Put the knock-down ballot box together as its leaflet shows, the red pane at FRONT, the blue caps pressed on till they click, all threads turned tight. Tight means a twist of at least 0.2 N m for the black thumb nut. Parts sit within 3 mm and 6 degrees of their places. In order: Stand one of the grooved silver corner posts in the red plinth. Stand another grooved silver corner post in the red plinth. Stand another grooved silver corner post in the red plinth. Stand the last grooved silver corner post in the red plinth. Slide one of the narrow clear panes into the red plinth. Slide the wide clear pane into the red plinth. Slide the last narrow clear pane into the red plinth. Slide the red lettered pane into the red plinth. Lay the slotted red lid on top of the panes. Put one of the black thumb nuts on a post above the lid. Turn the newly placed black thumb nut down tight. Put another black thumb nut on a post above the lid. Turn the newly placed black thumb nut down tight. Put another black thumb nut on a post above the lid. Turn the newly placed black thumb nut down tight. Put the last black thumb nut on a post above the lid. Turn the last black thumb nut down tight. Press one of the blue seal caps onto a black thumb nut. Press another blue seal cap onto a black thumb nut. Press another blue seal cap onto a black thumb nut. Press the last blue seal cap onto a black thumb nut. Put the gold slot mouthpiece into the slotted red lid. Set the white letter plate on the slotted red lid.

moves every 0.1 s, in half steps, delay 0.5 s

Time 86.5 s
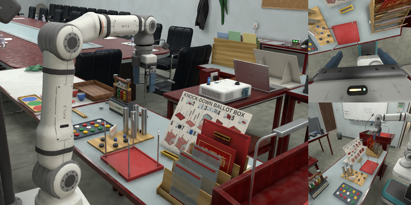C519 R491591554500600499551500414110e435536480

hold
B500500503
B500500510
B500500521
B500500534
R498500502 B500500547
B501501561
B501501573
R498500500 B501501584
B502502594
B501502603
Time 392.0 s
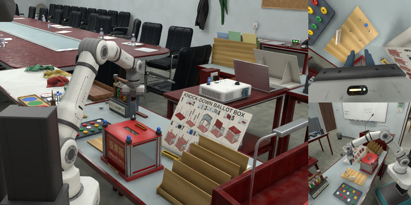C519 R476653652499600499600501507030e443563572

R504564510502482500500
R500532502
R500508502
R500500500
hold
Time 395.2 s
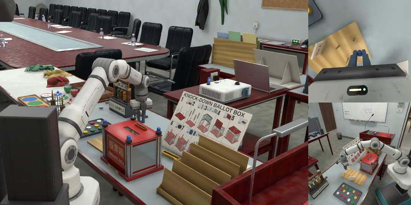C519 R483668665500600499594501534015e449579584

R488442406500506500500
R486450402500506500500
R486456402498504500500
R486466406498504500500
R489478416498506500500
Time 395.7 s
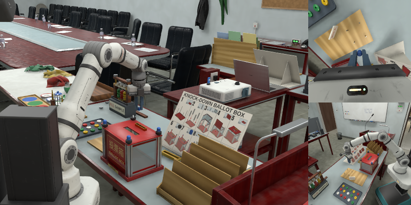C519 R481646646500600500596500528015e444558566

R491492434498506502500
R494508454498504502500
R497528474498504500500
R497532486
R500520496500502500500
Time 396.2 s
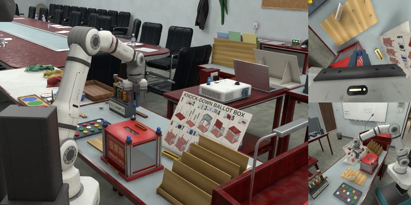C519 R477635621500600500597500523015e436544544

hold
hold
R500504500
R500508502
R500510502
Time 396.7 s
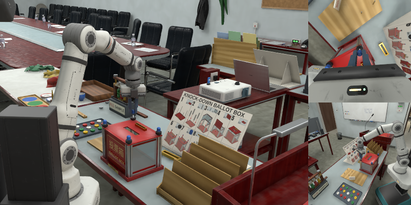C519 R476640614500600499598501520015e435542540

R500510500
R500508498
R500508500
hold
hold
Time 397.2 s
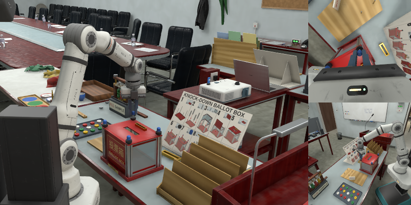C519 R476642614500600499598501520015e436543541

hold
R500504500
R500510500
R500514500
R500516500
hold
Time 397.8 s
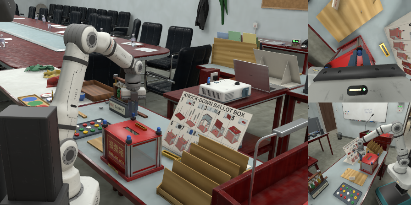C519 R476643614500600499598501520015e436543542

hold
R500506502
R500498502
hold
hold
R500496502502500500531
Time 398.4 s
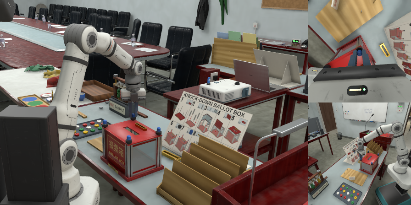C519 R476644614500600499598500520015e436543542

hold
hold
hold
hold
hold
hold
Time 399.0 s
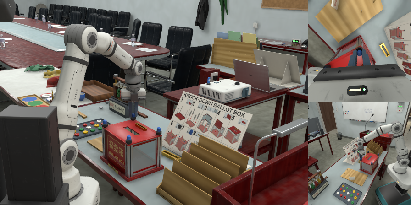C519 R476644614500600499598500520015e436543542

hold
R500496498
R500476498
R502456500500496500500
R510454496500490500500
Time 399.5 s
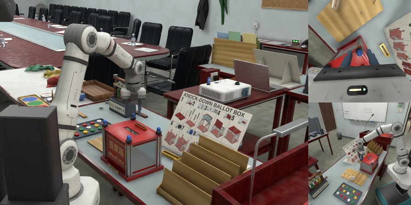C519 R476644614500600500598500520046e436543542

R522466493500486500500
R538482488498486500500
R551494484498486500500
R571508477500484500500
R585518472500484500500
R593528470500482498500
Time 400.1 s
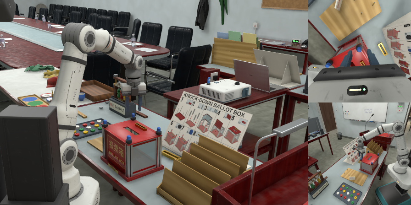C519 R478635614500600500597500525046e435542538

R595538470500482498500
R589552470500480500500
R581566473500478500500
R567580479500476498500
R551592484500476498500
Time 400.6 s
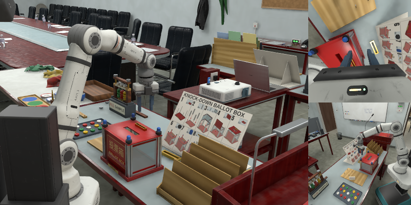C519 R496637608499600499592501538046e444544540

R536600489500478498500
R524602491500480498500
R512592496500484500500
R506576498500490500500
R502544500
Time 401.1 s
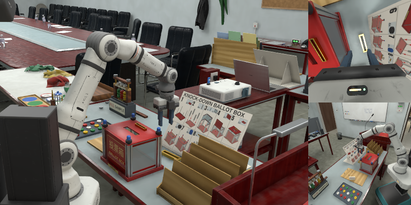C519 R517654601499600499582501557046e459553546

R498514500502498498500
R498500500
R500498500500500500500
hold
hold
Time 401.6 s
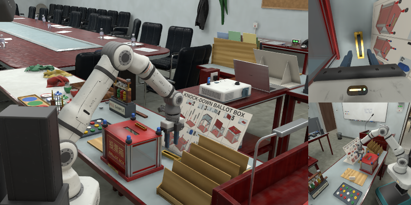C519 R522678599499600499574501568046e467561552

R500512500
R500526500
R500534502
R500532502500498500500
R500530502
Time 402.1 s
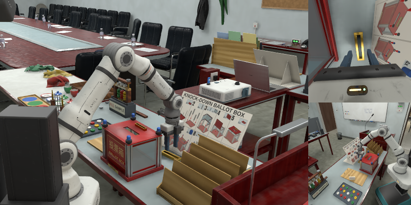C519 R522678600499600499573501568046e467561552

R500528500
R500518500
hold
hold
R500500500500500500460
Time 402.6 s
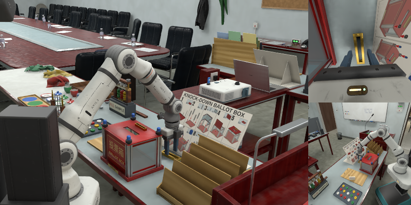C519 R522685600500600499573501569046e470564555

R500500500500500500460
R500500500500500500460
R500500500500500500460
R500500500500500500466
hold
R500494500
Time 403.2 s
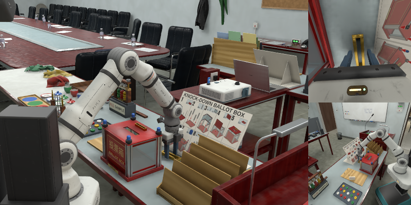C519 R522688600500600499573501569046e471565556

R500468498
R500434498
R498406500
R496392500502502500500
R492388498502504498500
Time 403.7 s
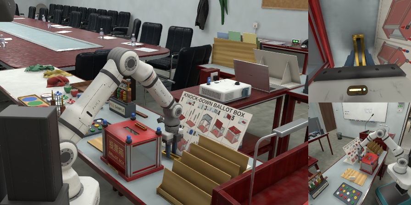C519 R522688600500600499573501569029e471565555

R486388493502504498500
R476392491
R468394489502504500500
R453402484502504498500
R441410478502504498500
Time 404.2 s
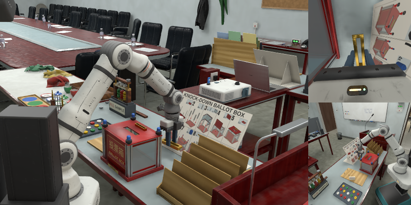C519 R521667600500600501573500568029e461555547

R427424473504504498500
R415440470504506498500
R407458466
R407474466502504500500
R419494471502504500500
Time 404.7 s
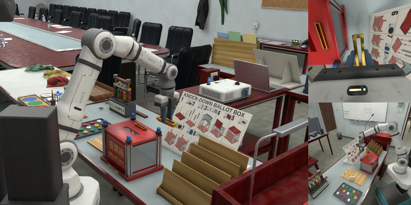C519 R512639596502600502575497566029e446543535

R435508477
R451520484500502500500
R463528488502502500500
R472538491502502498500
R478550493502504498500
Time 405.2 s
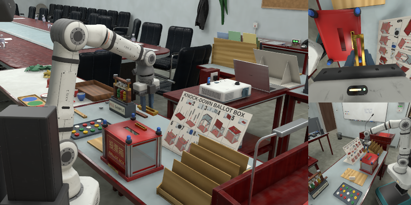C519 R489626588505600505578493562029e426536518

R486564495
R492566496502502500500
R498544498
hold
hold
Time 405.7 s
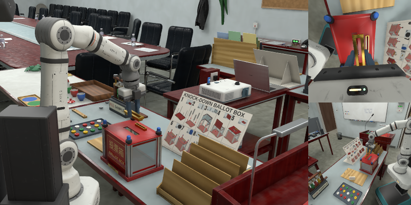C519 R478634584506600506579491560029e422536514

hold
R500504502
R500508502
R500508500
R500506498
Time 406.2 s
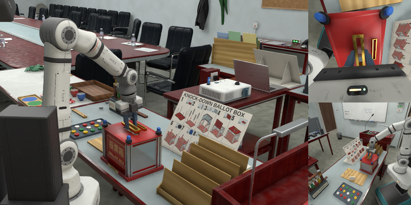C519 R476645583507600507580490559029e424536517

R498504494
R498502492
R498502494496500504500
R500502496490500508500
R500506498486500511500
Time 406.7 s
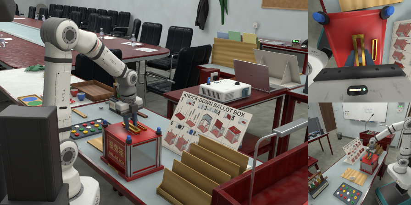C519 R476646583507600507580490559029e425536518

R500508500488500508500
R500506500492500506500
hold
hold
R500502500
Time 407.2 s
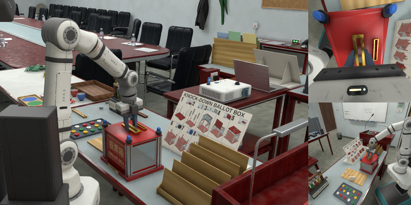C519 R476647583503600504580495559029e427537520

R500504502
hold
R500500500
hold
hold
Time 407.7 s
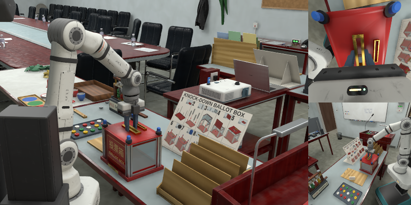C519 R476648583500600499581501559029e429537522

R500500500500500500510
R500500500500500500509
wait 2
R500488500
R500466500500502500500
R498454502500506500500
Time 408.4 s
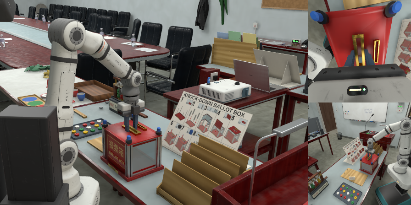C519 R476648583499600499581501559030e429537523

R496456508500514500500
R495462516500518500500
R491468524500518500500
R484472539500520500500
R478476557500524500500
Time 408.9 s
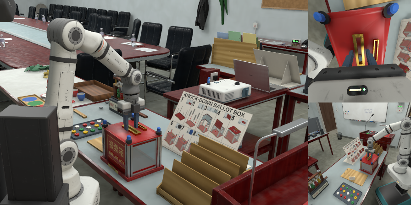C519 R476644583500600499581501558038e427537520

R471482573500524500500
R466490587500524500500
R462496594500522500500
R462504598502520500500
R462510596502520502500
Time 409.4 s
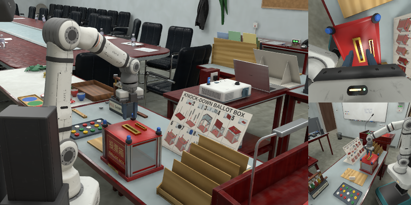C519 R473634590500600499590500543038e426537521

R462514596502520502500
R462518596502520500500
R464526594502522500500
R466536589500526500500
R468546585500528500500
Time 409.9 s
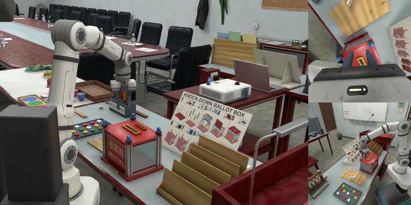C519 R463633614500600499597500523038e429540537

R469558579502528500500
R473572569502530500500
R478584555502532502500
R486592539502532500500
R491590524502526500500
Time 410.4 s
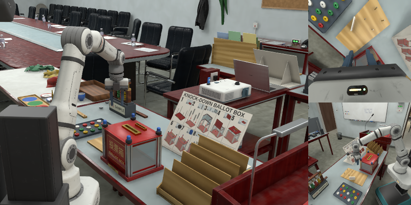C519 R453640639500600498600500501038e430550558

R497580512502520500500
R500558502500514500500
R500526498
hold
hold
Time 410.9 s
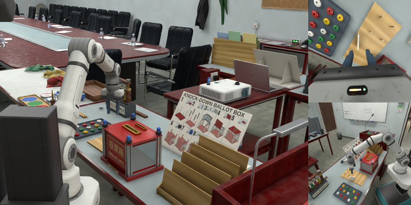C519 R447662654500600499596499473038e430562574

hold
R500512500502500500486
R500524500
R500530500500498500500
R500530500
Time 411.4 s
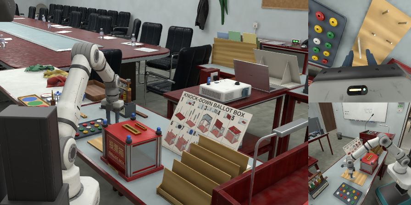C519 R447672655500600499594499465038e431565577

R500530500
R500528500
R500518498
hold
hold
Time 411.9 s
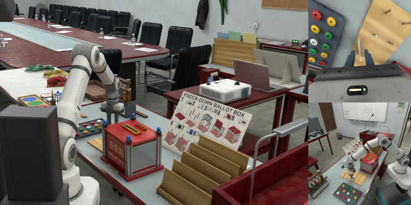C519 R447677655500600499594500466024e431567579

hold
R500500500500500500476
hold
hold
hold
hold
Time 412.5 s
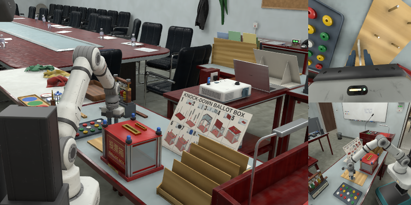C519 R447681655500600499594500466024e432568581

hold
R500482500
R500452500
R502420498500496500500
R504400496500486500500
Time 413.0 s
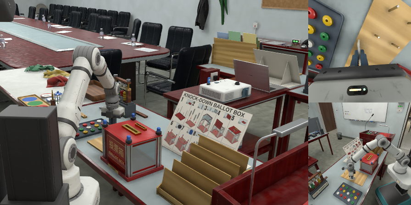C519 R447681655500600499594500466005e432568581

R506392492500480498500
R509390484502476496500
R517394471502472496500
R524400459500470496500
R530410447500470496500
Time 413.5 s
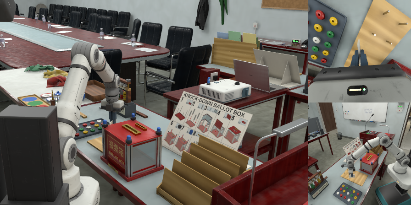C519 R447666655500600499596500471005e431562575

R537420436500470496500
R545432426500470496500
R551448418500470496500
R552462412500472496500
R554474408500476496500
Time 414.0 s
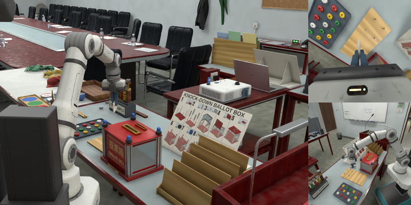C519 R452639646504600502600497496005e429550559

R556484406500478496500
R556490404500480498500
R556496404500480498500
R554504406500478496500
R549514418500476496500
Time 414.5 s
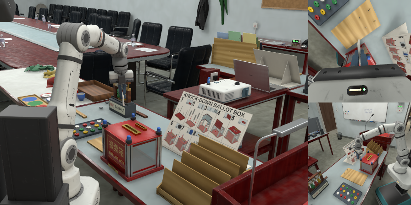C519 R466625624506600504597493523005e429541538

R539522434500476496500
R530528453500478496500
R521532467500482496500
R511538480500484498500
R506544490500486498500
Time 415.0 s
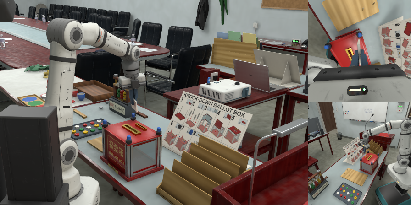C519 R481625599507600507590491542005e427537522

R502536498500490498500
R502516500
hold
R500500500
hold
